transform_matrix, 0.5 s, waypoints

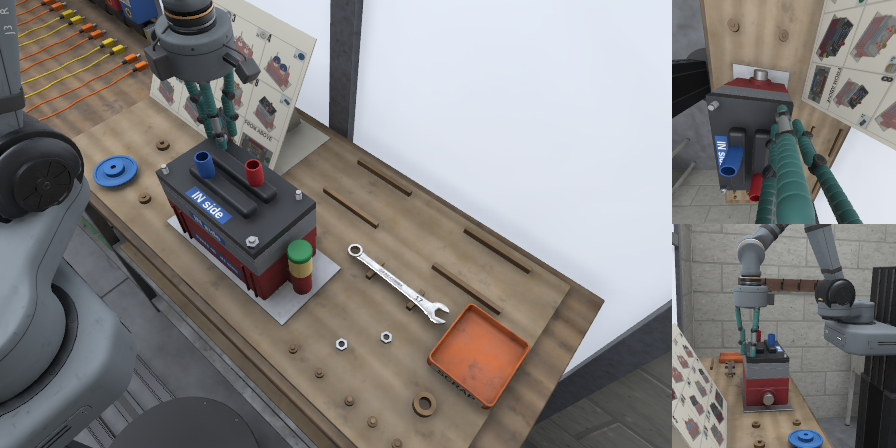R 462 140 1042, 0 0 -100, 64 77 0, 26. Base. Camera 155 -365 1560, 46 37 -81, 65 -76 2
matrix: -0.770 0.638 0.003 0.462 0.638 0.770 0.002 0.140 -0.001 0.003 -1.000 1.042; gripper: 0.026
base: 0.000 0.000 0.000

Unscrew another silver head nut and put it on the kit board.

matrix: 0.276 0.961 0.005 0.462 0.961 -0.276 0.000 0.140 0.001 0.004 -1.000 1.044; gripper: 0.027
